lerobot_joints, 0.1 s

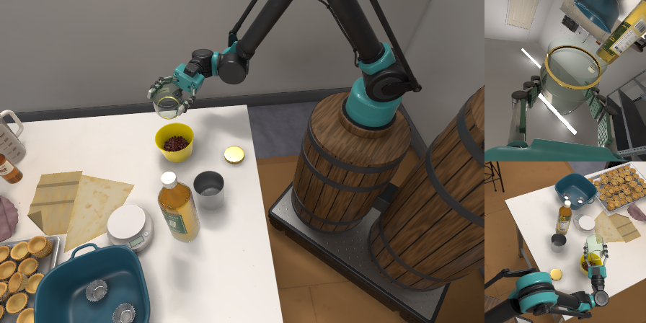R joints -33 39 149 103 77 -114, 612 517 253, -34 91 22, -90 -25 -35, 76. Camera 47 892 864, 37 -46 -81, -78 -63 0
{"j1.pos": -33.5, "j2.pos": 39.4, "j3.pos": 149.0, "j4.pos": 102.9, "j5.pos": 77.4, "j6.pos": -113.9, "grip.pos": 65}

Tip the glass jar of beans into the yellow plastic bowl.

{"j1.pos": -33.9, "j2.pos": 32.7, "j3.pos": 144.3, "j4.pos": 95.9, "j5.pos": 79.0, "j6.pos": -118.4, "grip.pos": 57}
